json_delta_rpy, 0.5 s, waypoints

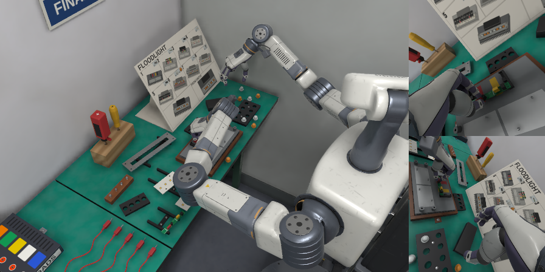R 666 -325 169, 0 0 -100, 58 82 0, 65, tips 15 7 124, 23 87 126, 6 87 125, -10 40 66, -22 39 60. L 611 -64 57, -6 -1 -100, -97 -25 6, 0, tips 16 -39 124, 17 -55 126, 7 -45 63, -10 -43 56, -22 -42 51. Base. Camera -15 653 1068, 45 -52 -72, -75 -66 0

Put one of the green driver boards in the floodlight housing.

{"right": {"position": {"x": 0.1, "y": 0.2, "z": 0.0}, "thumb": {"thumb_x": 0.1, "thumb_y": -0.3, "thumb_z": 0.0}, "index": {"index_x": 0.2, "index_y": -0.5, "index_z": 0.0}, "middle": {"middle_x": 0.0, "middle_y": 0.1, "middle_z": 0.0}, "ring": {"ring_x": 0.0, "ring_y": 0.1, "ring_z": 0.1}, "little": {"little_x": 0.3, "little_y": 0.0, "little_z": 0.0}}, "left": {"position": {"x": 1.5, "y": 1.5, "z": -4.2}, "rotation": {"roll": 0.1, "pitch": -8.0, "yaw": 1.6}, "thumb": {"thumb_x": 1.4, "thumb_y": -8.0, "thumb_z": -2.6}, "index": {"index_x": 1.0, "index_y": 7.8, "index_z": -2.6}, "middle": {"middle_x": 0.0, "middle_y": 0.0, "middle_z": -0.1}, "ring": {"ring_x": -0.1, "ring_y": -0.2, "ring_z": -0.1}, "little": {"little_x": 0.7, "little_y": 0.8, "little_z": 0.7}}}
